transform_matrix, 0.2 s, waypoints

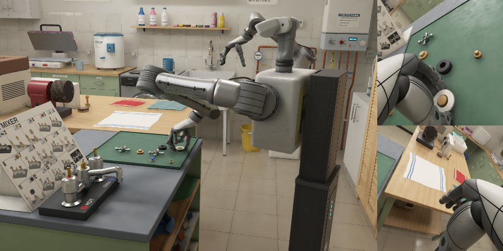R 445 -402 1237, 0 0 -100, 100 0 0, 104, tips 9 -10 133, 25 112 135, 7 113 135, -11 113 131. L 506 5 885, 1 1 -100, -77 -64 -1, 37, tips 14 -24 134, 25 -77 135, 7 -77 135, -11 -44 69. Base. Camera -352 1361 1464, 49 -82 -28, -86 -52 2
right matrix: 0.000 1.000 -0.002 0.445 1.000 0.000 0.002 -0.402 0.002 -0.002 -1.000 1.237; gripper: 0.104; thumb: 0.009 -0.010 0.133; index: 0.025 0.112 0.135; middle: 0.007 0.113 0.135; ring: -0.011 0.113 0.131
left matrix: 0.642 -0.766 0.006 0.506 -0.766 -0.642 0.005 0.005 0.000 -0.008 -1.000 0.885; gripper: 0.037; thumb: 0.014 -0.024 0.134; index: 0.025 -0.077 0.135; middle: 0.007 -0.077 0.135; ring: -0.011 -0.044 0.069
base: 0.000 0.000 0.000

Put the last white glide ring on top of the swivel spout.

right matrix: 0.000 1.000 -0.001 0.445 1.000 0.000 0.001 -0.401 0.001 -0.001 -1.000 1.238
left matrix: 0.650 -0.760 -0.002 0.507 -0.760 -0.650 -0.001 0.005 -0.001 0.002 -1.000 0.912; gripper: 0.022; thumb: 0.015 -0.033 0.132; index: 0.025 -0.071 0.134; middle: 0.007 -0.070 0.133; ring: -0.011 -0.044 0.064
base: 0.000 0.000 0.001
